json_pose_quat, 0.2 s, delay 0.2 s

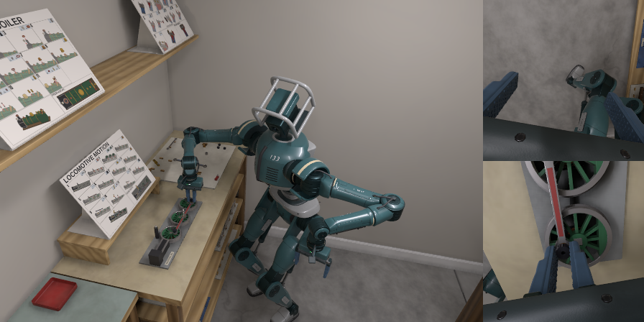R 416 -179 59, 0 0 -100, 75 -66 0, 17. L 189 420 33, 0 0 -100, 42 -91 0, 110. Base. Camera 936 1023 1107, -47 -70 -54, -84 54 2
{"right": {"position": [0.416, -0.179, 0.059], "rotation": [0.000, 0.912, 0.410, 0.000], "gripper": 0.017}, "left": {"position": [0.189, 0.420, 0.033], "rotation": [0.001, 0.976, 0.216, 0.000], "gripper": 0.110}, "base": [0.000, 0.000, 0.000]}

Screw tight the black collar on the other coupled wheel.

{"right": {"rotation": [0.000, 0.974, 0.225, 0.000], "gripper": 0.011}}
